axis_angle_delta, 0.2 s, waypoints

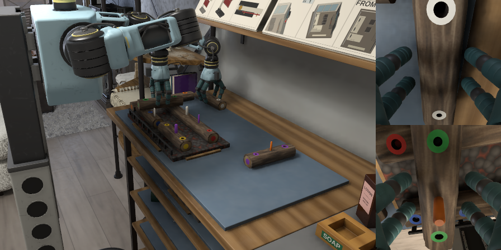R 368 129 96, -1 -2 -100, -9 -100 2, 53, tips 18 -34 131, 19 35 131, -19 34 131, -19 -34 131. L 619 207 40, 0 0 -100, 99 14 0, 52, tips 19 34 131, 19 -34 131, -19 -34 131, -19 35 131. Base. Camera -53 -1084 572, 37 83 -41, 92 -40 1

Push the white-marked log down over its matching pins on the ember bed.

right position: 0.4 -0.6 4.3; gripper: 5.3; thumb: 0.0 0.0 0.0; index: 0.0 0.0 0.0; middle: 0.0 0.0 0.0; ring: 0.0 0.0 0.0
left position: -0.1 0.0 -0.1; gripper: 3.3; thumb: 0.0 -0.8 -0.1; index: 0.0 1.0 0.0; middle: 0.0 1.0 0.0; ring: 0.0 -1.0 0.0
base: 0.0 0.0 0.0
